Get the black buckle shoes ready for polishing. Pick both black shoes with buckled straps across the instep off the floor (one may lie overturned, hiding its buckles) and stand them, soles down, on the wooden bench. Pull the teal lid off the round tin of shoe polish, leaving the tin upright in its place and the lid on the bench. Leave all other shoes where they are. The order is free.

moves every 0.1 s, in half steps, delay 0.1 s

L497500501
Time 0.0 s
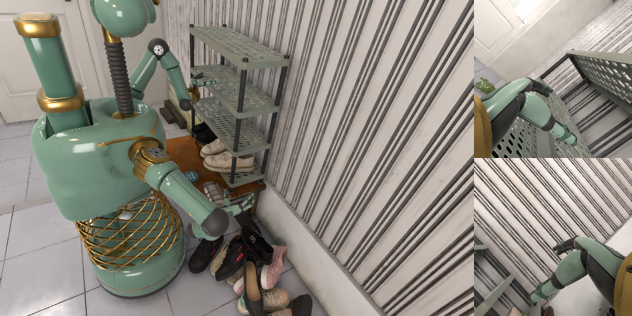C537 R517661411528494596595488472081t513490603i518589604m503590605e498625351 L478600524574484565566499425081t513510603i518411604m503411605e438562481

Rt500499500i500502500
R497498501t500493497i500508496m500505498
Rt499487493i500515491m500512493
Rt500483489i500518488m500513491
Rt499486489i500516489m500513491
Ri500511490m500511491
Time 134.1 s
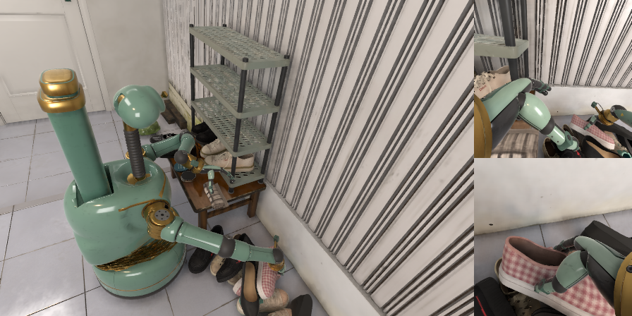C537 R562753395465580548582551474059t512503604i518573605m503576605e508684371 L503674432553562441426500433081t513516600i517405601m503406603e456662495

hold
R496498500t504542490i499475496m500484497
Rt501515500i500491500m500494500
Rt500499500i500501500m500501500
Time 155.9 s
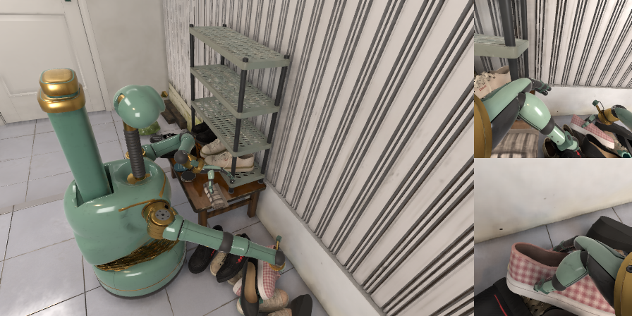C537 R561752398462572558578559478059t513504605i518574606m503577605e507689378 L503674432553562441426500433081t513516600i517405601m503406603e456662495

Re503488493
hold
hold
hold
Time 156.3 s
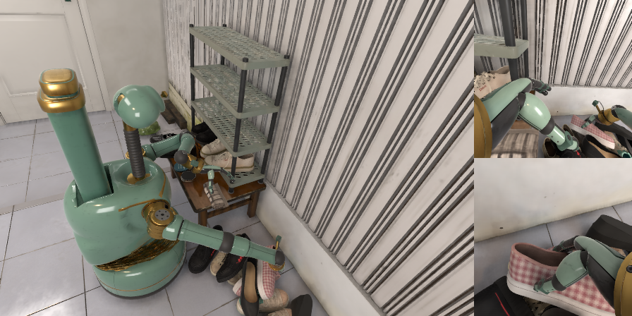C537 R561752398461572557577559478059t513504605i518574606m503577605e508687377 L503674432553562441426500433081t513516600i517405601m503406603e456662495

hold
R496500500
R496502500
hold
hold
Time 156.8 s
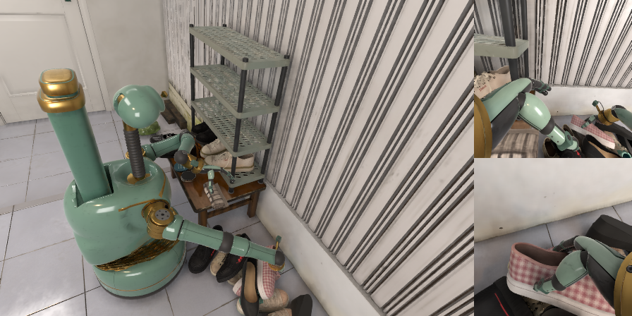C537 R561752398462572558577559478059t514504605i518574606m503577605e507688378 L503674432553562441426500433081t513516600i517405601m503406603e456662495

hold
Rt501521498i498488499m501492499
Rt500516499i498491500m501494500
R494498499t500513500i499493500m501495500
Rt500509500i499496500m500497500
Rt500507500i499497500
hold
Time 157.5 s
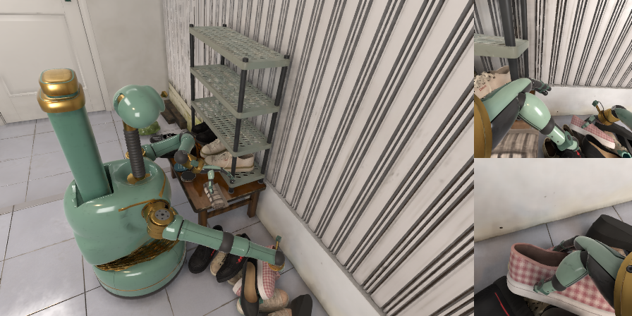C537 R561752398461572557577559478060t513503605i518574606m504577605e507687378 L503674432553562441426500433081t513516600i517405601m503406603e456662495

Rt500504500i499498500m500498500
R497500501501500498500t500500501i500499500m500499500
Rt500499500i500501500m500501500
R500500500499502497500t500499500i500502500m500502500
R501498498500502496500
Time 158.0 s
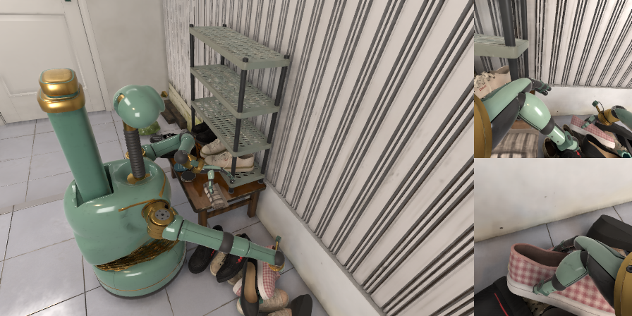C537 R561752398462572558578559478063t513501605i518575605m504578605e507688377 L503674432553562441426500433081t513516600i517405601m503406603e456662495

R498498499
hold
R497498501
hold
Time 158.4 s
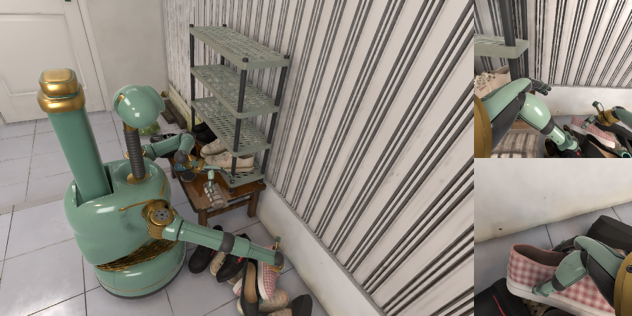C537 R561752398463573558579558477066t513500605i518577605m504580605e508685376 L503674432553562441426500433081t513516600i517405601m503406603e456662495

hold
hold
Rt500498500i500502500m500502500
hold
hold
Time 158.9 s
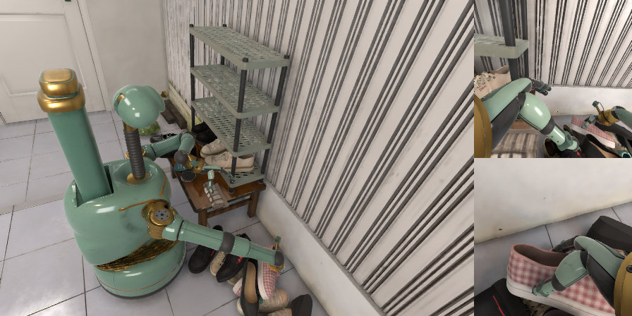C537 R561752398463573558579557477068t513499605i518578605m504581605e508686376 L503674432553562441426500433081t513516600i517405601m503406603e456662495

Ri500502500
Rt500497500i500505500m500503500
hold
hold
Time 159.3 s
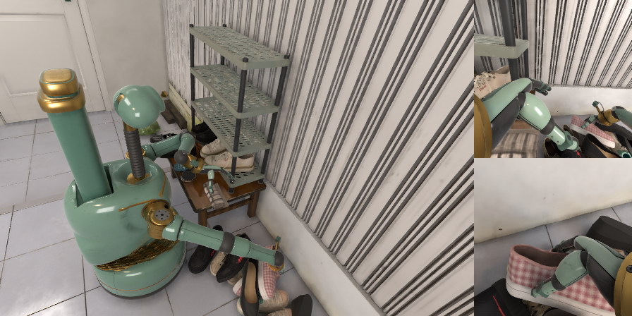C537 R561752398463573558579557477074t513496605i518582605m504583605e508686376 L503674432553562441426500433081t513516600i517405601m503406603e456662495

Rt500499500i500501500m499501500
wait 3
Rt500495499i500504499m500504500
Rt500493498i500507498m500507499
Rt500494498
Rm500504499
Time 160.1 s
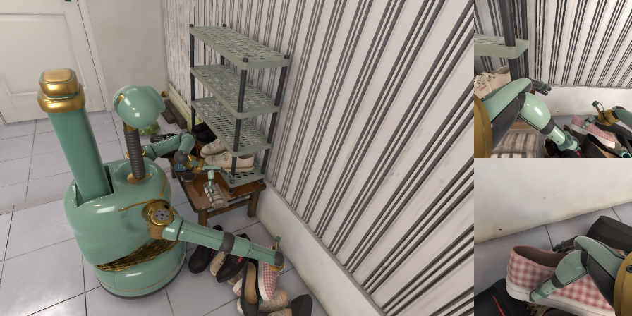C537 R561752398463573558579557477081t513491604i518588604m503588605e508686376 L503674432553562441426500433081t513516600i517405601m503406603e456662495

hold
hold
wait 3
R501494498498500495500
R504488495499500488500
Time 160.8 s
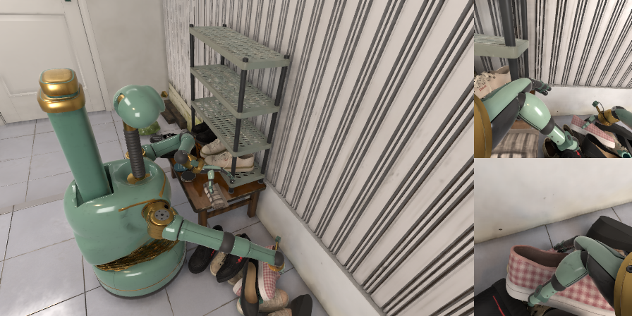C537 R561752398463573558579557477081t513487602i518591603m503592604e508686376 L503674432553562441426500433081t513516600i517405601m503406603e456662495

R507484494500500485500
R510482493499500482500
R510482493500500480500
R510480493501498478500
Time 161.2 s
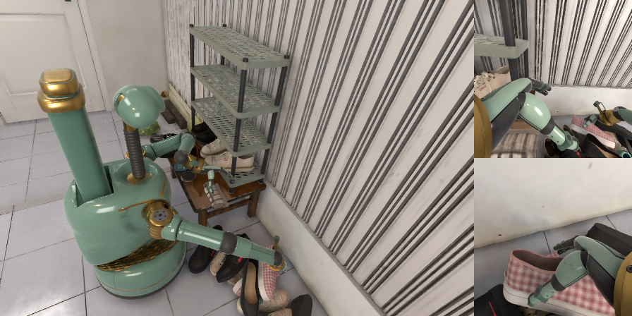C537 R564750397471577557584549477081t513487602i518591603m503592604e508678371 L503674432553562441426500433081t513516600i517405601m503406603e456662495

R510472493498498475500
R510462493498500471500
R506454496499504469500
R499448502500508471500
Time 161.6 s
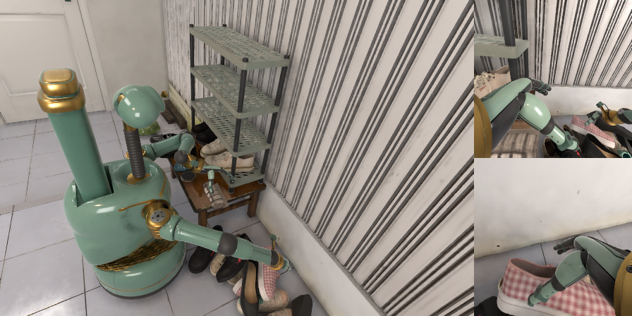C537 R567744396486581557592532477081t513487602i518591603m503592604e507670365 L503674432553562441426500433081t513516600i517405601m503406603e456662495

R488438508498516475500
R478430510497524477500
R474424510497528481500
R472428509498530486500
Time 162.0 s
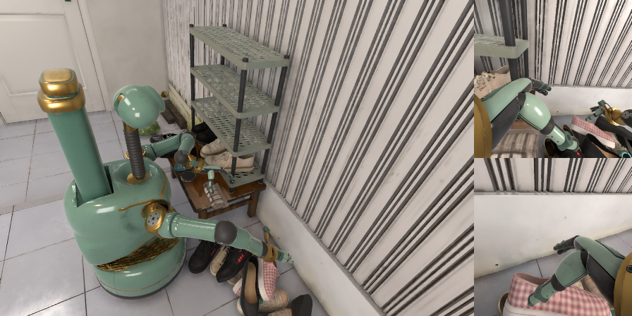C537 R566731397509583555593512466081t513487602i518591603m503592604e505653366 L503674432553562441426500433081t513516600i517405601m503406603e456662495

R477444507498524490500
R487464505499516493500
R494484504499508497500
R497496503
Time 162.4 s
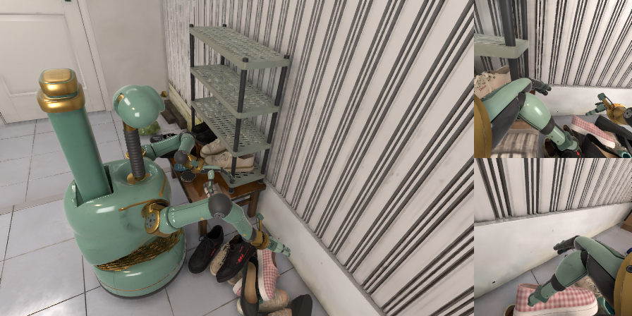C537 R562719398527582551586504450081t513487602i518591603m503592604e500639378 L503674432553562441426500433081t513516600i517405601m503406603e456662495

hold
hold
hold
hold
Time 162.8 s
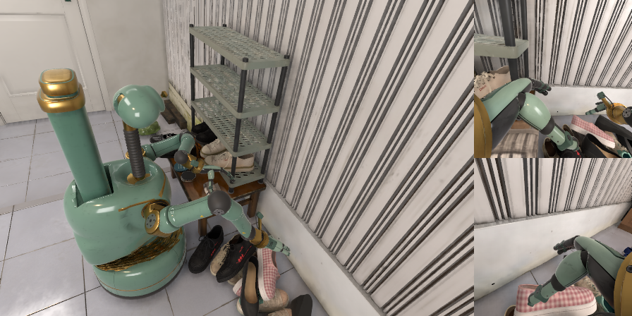C537 R562718398527582551586503449081t513487602i518591603m503592604e499638379 L503674432553562441426500433081t513516600i517405601m503406603e456662495

hold
R499498502
hold
hold
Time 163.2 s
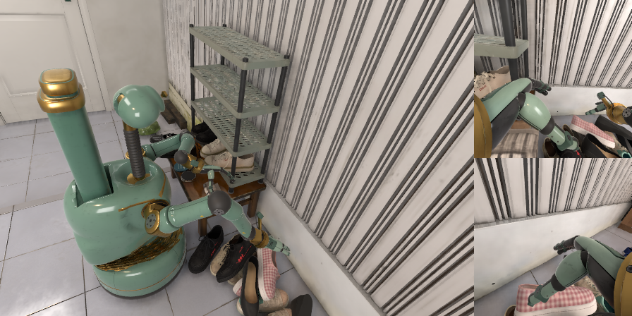C537 R562718398527582551586504449081t513487602i518591603m503592604e499638379 L503674432553562441426500433081t513516600i517405601m503406603e456662495

R497500501
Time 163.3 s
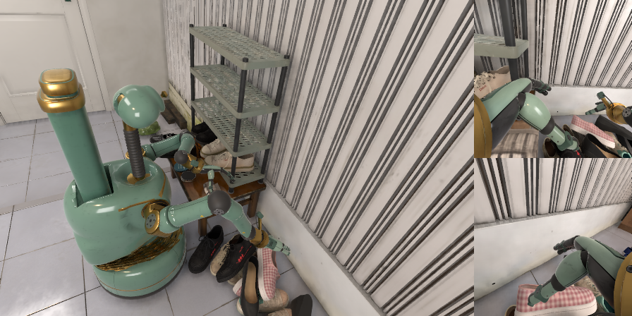C537 R562718398527582551586504449081t513487602i518591603m503592604e499638379 L503674432553562441426500433081t513516600i517405601m503406603e456662495

done
